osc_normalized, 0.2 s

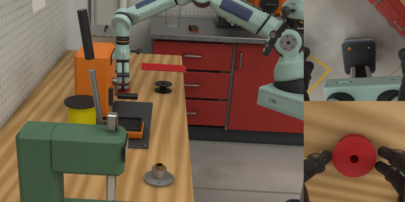R 476 -781 39, 0 0 -100, 58 82 0, 80, tips 0 -52 176, 15 51 178, -15 51 178. L 491 46 352, 0 0 -100, 0 -100 0, 152, tips 0 92 177, 15 -91 178, -15 -91 178. Camera 1707 712 699, -64 -67 -36, -73 68 4

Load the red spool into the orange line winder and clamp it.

[0.000, -0.001, -0.027, 0.000, 0.000, 0.000, 0.24, 0.000, 0.021, 0.000, 0.000, -0.047, 0.000, 0.000, -0.039, 0.000, 0.000, 0.000, 0.000, 0.000, 0.000, 0.000, -1.00, 0.000, 0.000, 0.000, 0.000, 0.000, 0.000, 0.000, 0.000, 0.000]
